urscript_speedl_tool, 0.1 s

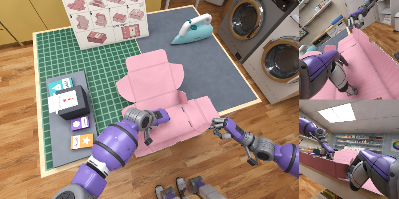R 310 679 194, -73 65 21, -38 -64 66, 0, tips 21 44 80, 18 48 124, 6 44 74, -10 40 66. L 87 703 212, 0 100 1, -87 0 -49, 51, tips 12 -2 124, 13 -92 125, 6 -44 73, -10 -41 65. Base. Camera 719, 6 90 44, 100 -6 0

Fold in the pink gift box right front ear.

speedl(in_tool([0.005, 0.072, 0.016, 0.61, 0.41, -0.08]), a=5) # right
rq_move(255) # right
set_thumb([0.000, 0.000, 0.000]) # right
set_index([0.000, 0.000, 0.000]) # right
set_middle([0.000, 0.000, 0.000]) # right
set_ring([0.000, 0.000, 0.000]) # right
speedl(in_tool([0.000, 0.000, 0.000, 0.00, 0.00, 0.00]), a=5) # left
rq_move(118) # left
set_thumb([0.000, 0.000, 0.000]) # left
set_index([0.000, 0.000, 0.000]) # left
set_middle([0.000, 0.000, 0.000]) # left
set_ring([0.000, 0.000, 0.000]) # left
set_base([0.000, 0.000, 0.00])
